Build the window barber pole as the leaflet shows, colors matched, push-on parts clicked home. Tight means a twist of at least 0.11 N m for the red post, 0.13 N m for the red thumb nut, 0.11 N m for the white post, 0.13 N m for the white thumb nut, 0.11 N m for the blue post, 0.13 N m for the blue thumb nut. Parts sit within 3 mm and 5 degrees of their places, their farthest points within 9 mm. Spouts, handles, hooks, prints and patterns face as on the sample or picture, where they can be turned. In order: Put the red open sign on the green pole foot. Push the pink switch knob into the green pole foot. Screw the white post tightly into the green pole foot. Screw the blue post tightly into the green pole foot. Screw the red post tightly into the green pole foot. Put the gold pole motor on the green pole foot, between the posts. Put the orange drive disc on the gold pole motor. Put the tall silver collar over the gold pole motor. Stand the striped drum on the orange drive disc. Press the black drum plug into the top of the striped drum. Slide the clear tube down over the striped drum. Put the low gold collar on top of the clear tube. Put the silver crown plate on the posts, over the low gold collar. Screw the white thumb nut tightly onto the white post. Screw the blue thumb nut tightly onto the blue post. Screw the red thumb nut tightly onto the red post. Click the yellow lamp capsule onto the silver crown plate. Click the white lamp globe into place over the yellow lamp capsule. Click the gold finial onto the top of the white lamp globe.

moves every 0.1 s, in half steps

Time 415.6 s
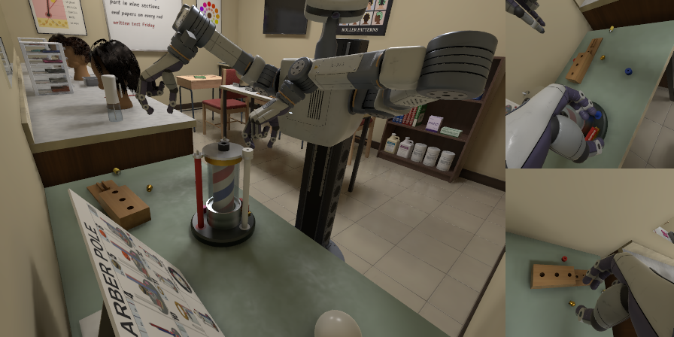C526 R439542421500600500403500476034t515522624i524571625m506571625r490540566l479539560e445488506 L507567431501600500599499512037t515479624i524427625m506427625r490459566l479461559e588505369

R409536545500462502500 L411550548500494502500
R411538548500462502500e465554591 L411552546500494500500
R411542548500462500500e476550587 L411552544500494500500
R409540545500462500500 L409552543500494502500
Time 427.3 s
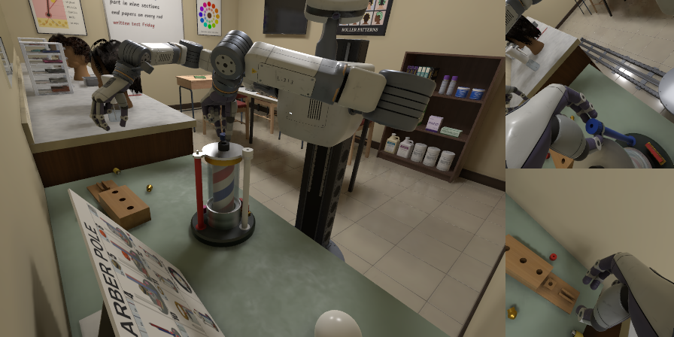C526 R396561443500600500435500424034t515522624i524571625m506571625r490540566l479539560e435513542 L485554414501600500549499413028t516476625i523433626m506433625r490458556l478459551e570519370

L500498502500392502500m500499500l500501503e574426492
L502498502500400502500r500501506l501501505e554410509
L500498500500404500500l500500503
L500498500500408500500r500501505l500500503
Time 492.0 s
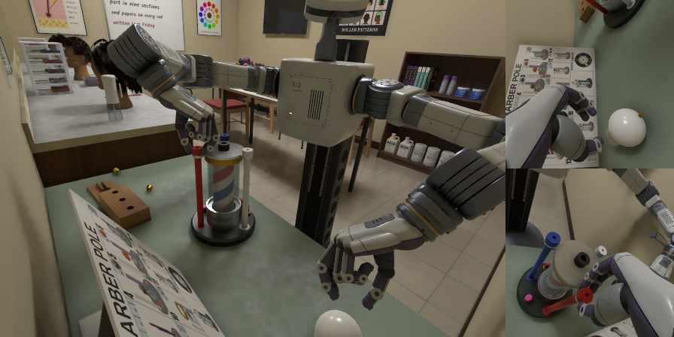C526 R472554388499600500600500504020t514528625i524563626m506563626r490540566l479539559e459521460 L543583317486592464593500464034t515477624i523429625m506429625r490460566l479461559e636539371

R500500500500572500500t501504499i499498499m500499499
R498500502498594500500t502512497i499496498m500498498r500500498l500500498e421502592
R498500502498606500500t502518495i499493498m500496497r500500497
R500500502498610500500i499492498m500494498l501500497
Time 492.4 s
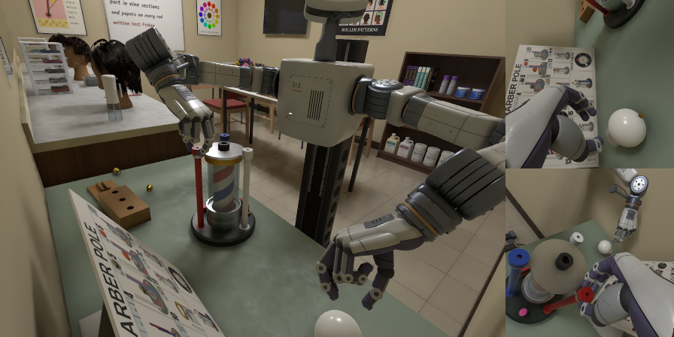C526 R471554388499600501581501442017t514531624i524563625m506562625r490540564l479540558e445522476 L543583318487592464593499464034t515477624i523429625m506429625r490460566l479461559e636539371

R502498500498610500500r500500497e462458581
R502498500498604500500i498491497m499493497r500500497l501500498e480436565
R502500500498598500500r500500497l500500498e497424546
R502500500498594500500t504515495r500500497l500500498
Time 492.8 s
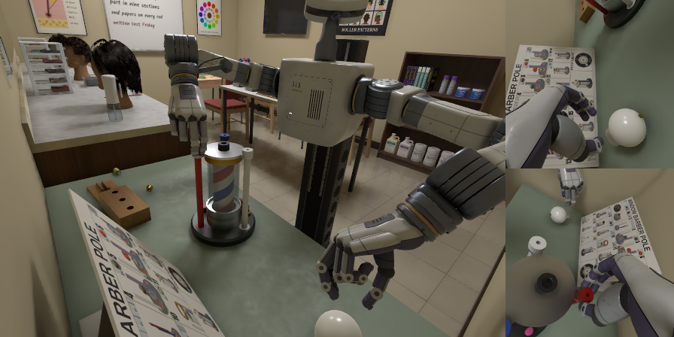C526 R472554388500600501523501403017t513530624i524562625m506562625r490540561l479540555e440511489 L543583318486592464593500464034t515477624i523429625m506429625r490460566l479461559e636539371

R500498500498594500500
R502498498498594500500i499492498m500494498r500501497l500501498e534430487
R502498498500600502500
R502498498500604502500
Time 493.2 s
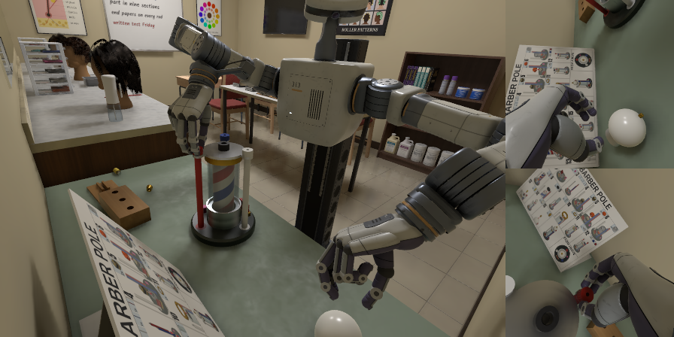C526 R472554388501600500457500410017t514530624i524562626m506562625r490541558l479541553e446498487 L543583318487592464593499464034t515477624i523429625m506429625r490460566l479461559e636539371

R502498498500610502500t504515496r499501498l500501498e568450438
R500498498500612502500
R500498498502614502500e582474418
R500498496502614502500r500502499
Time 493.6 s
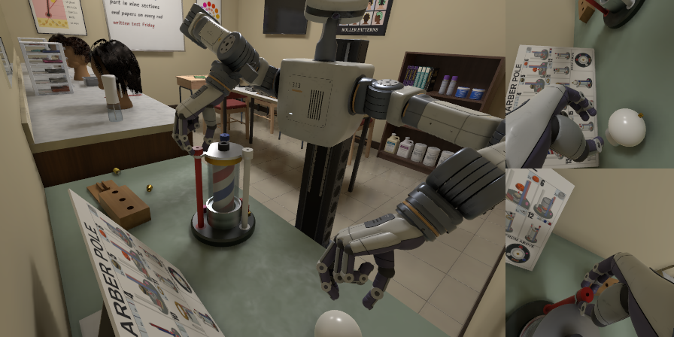C526 R472554388501600500406501465017t514530624i524562625m506562625r490542556l478541551e459490474 L543583318487592464593499464034t515477624i523429625m506429625r490460566l479461559e636539371

R500498498502614502500
R500498498500614502500
R502498496500614502500e548568421
R500498498502610500500
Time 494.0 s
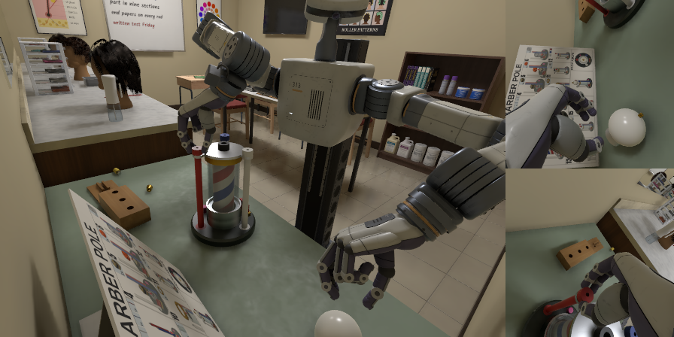C526 R472554388500600499409500542017t514531624i524562626m506562625r490543556l478541551e472496459 L543582318487592464593499464034t515477624i523429625m506429625r490460566l479461559e636539371

R498500500502592500500e558538446
R500498500502566500500e565500464
R500496500500536500500
R500498498500514500500
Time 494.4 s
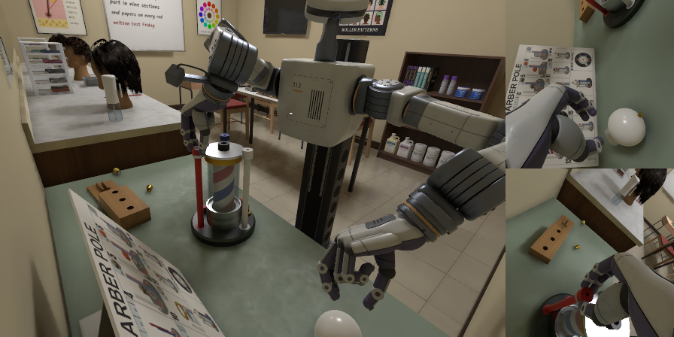C526 R472554388500600500433500574017t514530624i524562626m506562625r490543556l478541551e481501451 L543583317487592464593499464034t515477624i523429625m506429625r490460566l479461559e636539371

hold
hold
hold
R500500500500488500500t502508498i499496499m500497499
